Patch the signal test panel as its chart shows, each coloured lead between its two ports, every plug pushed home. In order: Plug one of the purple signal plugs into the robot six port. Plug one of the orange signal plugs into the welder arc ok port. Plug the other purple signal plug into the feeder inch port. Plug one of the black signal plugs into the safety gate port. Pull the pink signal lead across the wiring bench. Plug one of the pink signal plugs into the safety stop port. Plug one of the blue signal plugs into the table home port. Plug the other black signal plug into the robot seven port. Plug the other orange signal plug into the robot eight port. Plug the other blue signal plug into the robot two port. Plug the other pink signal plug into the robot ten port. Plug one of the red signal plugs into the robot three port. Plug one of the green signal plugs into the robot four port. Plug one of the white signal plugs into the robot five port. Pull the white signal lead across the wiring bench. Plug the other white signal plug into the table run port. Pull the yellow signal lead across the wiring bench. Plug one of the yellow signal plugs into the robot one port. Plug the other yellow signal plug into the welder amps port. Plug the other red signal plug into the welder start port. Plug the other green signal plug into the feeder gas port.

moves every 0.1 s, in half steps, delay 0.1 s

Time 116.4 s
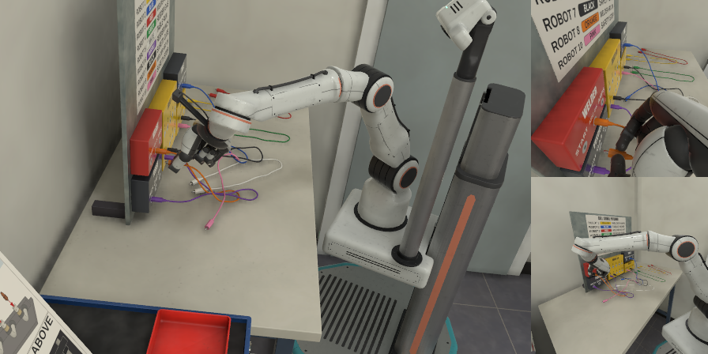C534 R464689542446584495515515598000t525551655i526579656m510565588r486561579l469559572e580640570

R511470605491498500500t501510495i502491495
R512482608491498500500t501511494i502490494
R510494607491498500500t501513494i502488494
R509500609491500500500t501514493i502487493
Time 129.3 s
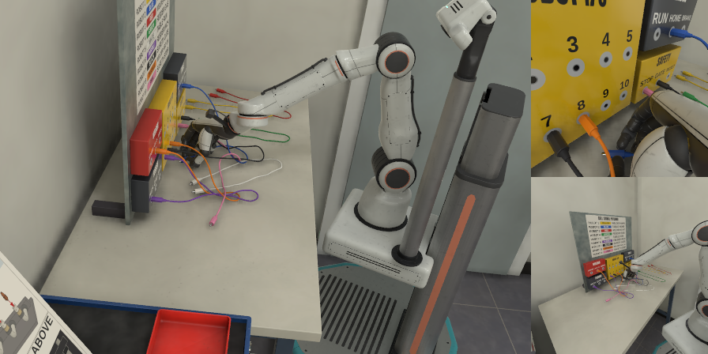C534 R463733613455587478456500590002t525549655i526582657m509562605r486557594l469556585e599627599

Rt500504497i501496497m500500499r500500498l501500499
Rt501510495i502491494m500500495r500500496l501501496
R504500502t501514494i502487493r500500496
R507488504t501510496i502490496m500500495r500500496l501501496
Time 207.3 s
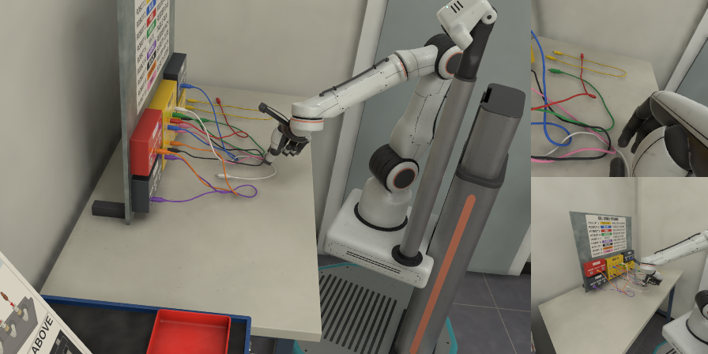C534 R525722611464593509524500597007t524546655i525588657m509562605r486557594l469555584e635626605

R466500483499468506500i501500500
R466502483498468508500
R469502482498466508500
R469500482498466508500i499500499
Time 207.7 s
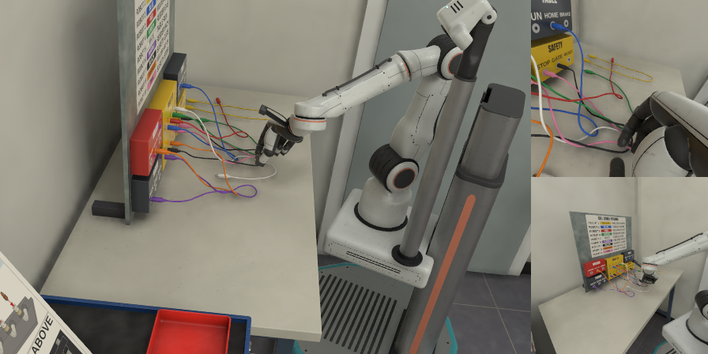C534 R516721607458591499501501600008t524546655i526588657m508562605r486557594l469555584e638627606

R468500484498468508500
R468502484498468508500
R467504482498468508500
R468506484498472508500
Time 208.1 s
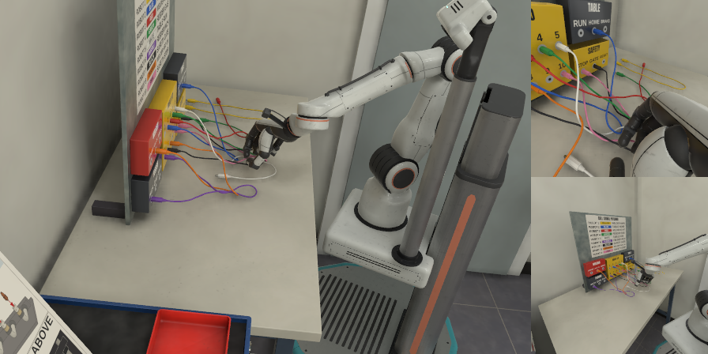C534 R508722602456589488475501597008t524546655i525588656m508562605r486557594l469555584e641628606

R471512486498476508500
R477520489499486506500
R484520492498494504500
R493510496499498502500
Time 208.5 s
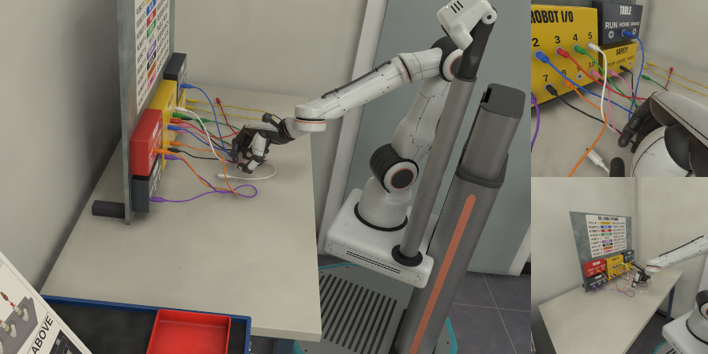C534 R502725598455587480459500591008t524546655i525588656m508562605r486557594l469555584e639627604

hold
hold
hold
R499500502500502500500
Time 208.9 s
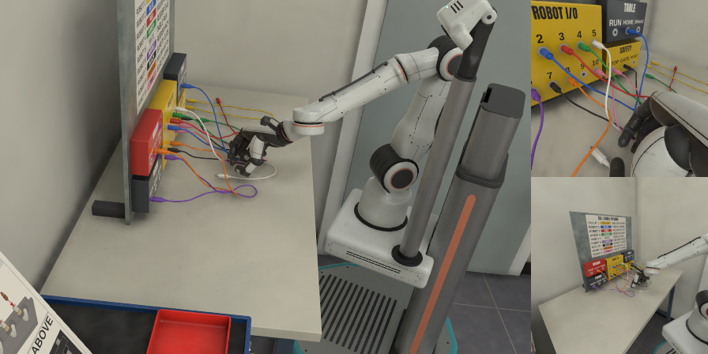C534 R501726597455587479458500591008t524546655i525588656m508562605r486557594l469555584e637627604

R496502498500508500500
R495502496500512500500
R494502495500512500500
R495502496500512500500i501500500
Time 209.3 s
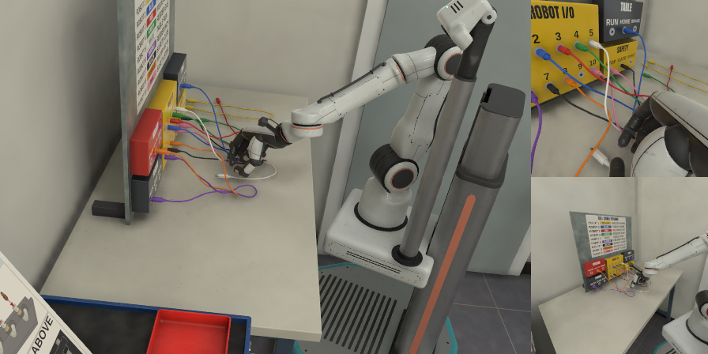C534 R500726597454587481463500593008t524546655i525588656m508562605r486557594l469555584e635626603

R495504496500514500500
R494504495500514500500
R494504495500514500500i499500500
R495504496500512500500
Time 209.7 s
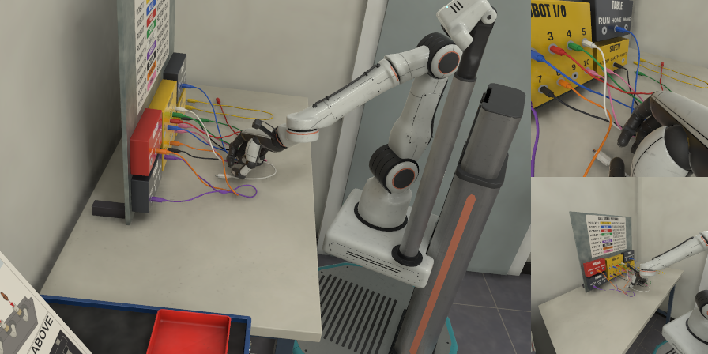C534 R498727596452587486473500596008t524546655i526588656m508562605r486557594l469555584e629625603

R495502496500512500500
R496502494500512500500
R495502493500514500500
R494504495500514500500
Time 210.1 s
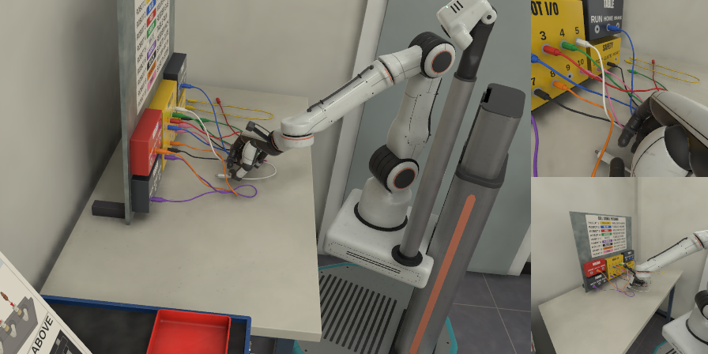C534 R497728595451587491482500598008t524546655i525588656m508562605r486557594l469555584e623625601

R494504495500512500500
R495504497500512500500
R495504497500512500500
R496506498499510502500
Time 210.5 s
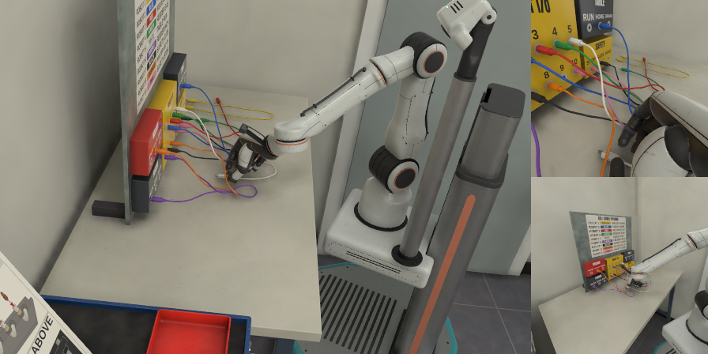C534 R496729594450587497493500600008t524546655i525588656m508562605r486557594l469555584e617625598

R496508498
R498508499500502500500
R499508502
R499508502
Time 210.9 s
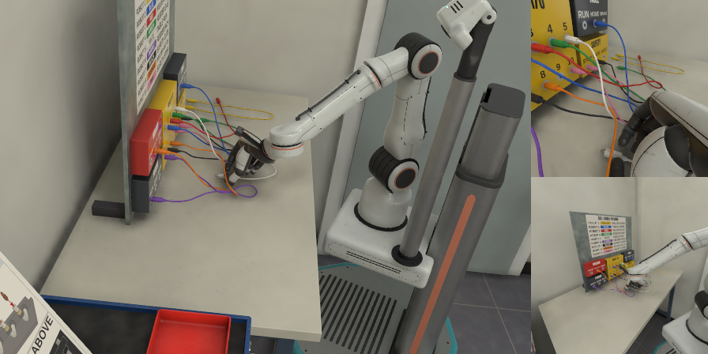C534 R495731594450586499498500600008t524546655i525588656m508562605r486557594l469555584e613625597

R499506502
R502504501
R502506501
R502506501
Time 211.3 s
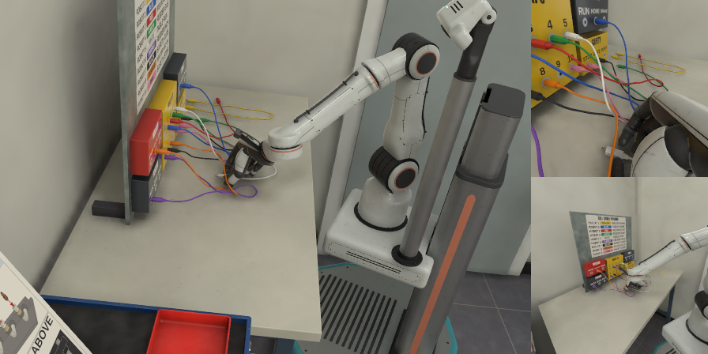C534 R494732594450586499498500600008t524546655i525588656m508562605r486557594l469555584e612625596

R501506503
R501498503
hold
hold
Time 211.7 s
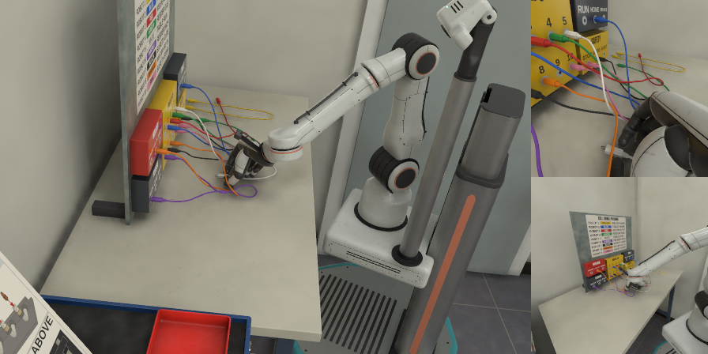C534 R495733594450586499498500600008t525546654i525588656m508562605r486557594l469555584e612625596

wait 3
R502500501t500504500i500496500
R502502501t500505500i500495500
hold
Rt499503500i500495500
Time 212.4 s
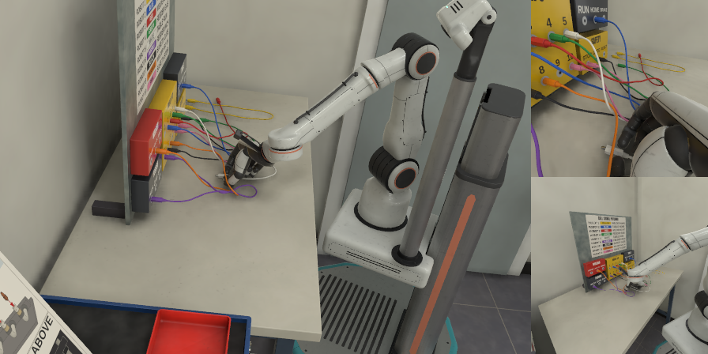C534 R494733594450586499498500600003t525549654i525585657m508562605r486557594l469555584e612625596

R501502503i500495500
Rt499502500i500498500
R502504501t500503498i501496497m500500499r500500498l501500499
R502502501t501508496i502491495m500500496r500500496l501501497
